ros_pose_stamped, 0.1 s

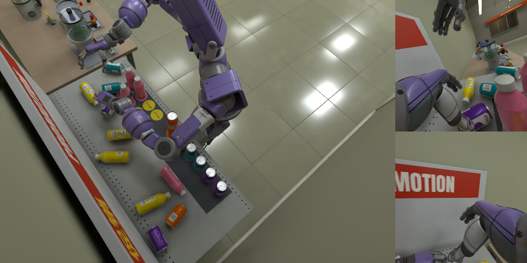R 541 -115 306, 34 54 -77, 93 -11 34, 77, tips 15 1 125, 21 93 125, 4 93 126, -12 93 122. L 522 -49 127, 11 -37 -92, -76 56 -32, 78, tips 15 0 124, 21 -94 126, 4 -93 125, -12 -94 121. Base. Camera 290 693 1214, -15 -40 -90, -97 22 7
right_pose: {position: {x: 0.5410, y: -0.1149, z: 0.3063}, orientation: {x: -0.669, y: -0.662, z: -0.330, w: 0.074}}
right_gripper: {position: 0.0773}
right_thumb: {thumb_x: 0.0150, thumb_y: 0.0007, thumb_z: 0.1247}
right_index: {index_x: 0.0214, index_y: 0.0930, index_z: 0.1254}
right_middle: {middle_x: 0.0040, middle_y: 0.0929, middle_z: 0.1256}
right_ring: {ring_x: -0.0125, ring_y: 0.0932, ring_z: 0.1217}
left_pose: {position: {x: 0.5221, y: -0.0487, z: 0.1270}, orientation: {x: 0.425, y: -0.883, z: 0.194, w: 0.029}}
left_gripper: {position: 0.0784}
left_thumb: {thumb_x: 0.0151, thumb_y: 0.0000, thumb_z: 0.1244}
left_index: {index_x: 0.0212, index_y: -0.0936, index_z: 0.1256}
left_middle: {middle_x: 0.0040, middle_y: -0.0932, middle_z: 0.1255}
left_ring: {ring_x: -0.0124, ring_y: -0.0944, ring_z: 0.1212}
base: {forward: 0.0000, left: 0.0000, turn_left: 0.000}

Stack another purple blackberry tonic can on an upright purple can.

right_pose: {position: {x: 0.5409, y: -0.1147, z: 0.3063}, orientation: {x: -0.668, y: -0.662, z: -0.331, w: 0.074}}
right_thumb: {thumb_x: 0.0150, thumb_y: 0.0008, thumb_z: 0.1247}
right_index: {index_x: 0.0213, index_y: 0.0932, index_z: 0.1254}
right_middle: {middle_x: 0.0040, middle_y: 0.0931, middle_z: 0.1256}
right_ring: {ring_x: -0.0124, ring_y: 0.0929, ring_z: 0.1216}
left_pose: {position: {x: 0.5268, y: -0.0571, z: 0.1027}, orientation: {x: 0.431, y: -0.885, z: 0.170, w: 0.049}}
left_gripper: {position: 0.0781}
left_thumb: {thumb_x: 0.0152, thumb_y: 0.0000, thumb_z: 0.1244}
left_index: {index_x: 0.0212, index_y: -0.0938, index_z: 0.1256}
left_middle: {middle_x: 0.0040, middle_y: -0.0928, middle_z: 0.1255}
left_ring: {ring_x: -0.0121, ring_y: -0.0949, ring_z: 0.1213}
base: {forward: 0.0001, left: 0.0000, turn_left: 0.000}
